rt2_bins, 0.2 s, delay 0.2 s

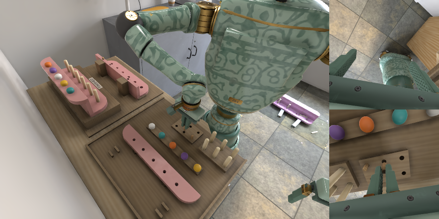R 354 -162 73, 0 0 -100, -36 -93 0, 8. L 498 278 111, 0 0 -100, 0 -100 0, 110. Base. Camera 797 -83 638, -63 -25 -74, -42 91 5

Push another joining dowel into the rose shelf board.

0 124 104 153 128 128 128 255 128 128 128 128 128 128 0 128 128 128
